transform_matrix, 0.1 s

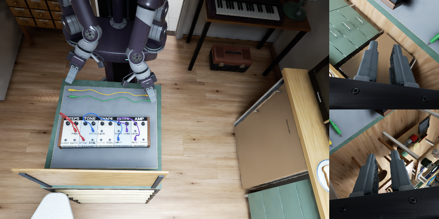R 364 -167 209, 50 -44 -75, 83 -2 56, 22. L 406 187 158, 40 39 -83, -83 -23 -51, 22. Base. Camera 925 106 1111, -43 13 -89, 1 99 14
right matrix: 0.268 0.826 0.496 0.364 0.896 -0.024 -0.444 -0.167 -0.355 0.563 -0.746 0.209; gripper: 0.022
left matrix: 0.391 -0.828 0.403 0.406 -0.891 -0.231 0.390 0.187 -0.230 -0.512 -0.828 0.158; gripper: 0.022
base: 0.000 0.000 0.000

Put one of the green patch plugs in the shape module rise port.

right matrix: 0.236 0.900 0.366 0.358 0.847 -0.006 -0.532 -0.177 -0.476 0.435 -0.764 0.185
left matrix: 0.354 -0.880 0.316 0.405 -0.884 -0.205 0.420 0.187 -0.305 -0.428 -0.851 0.122
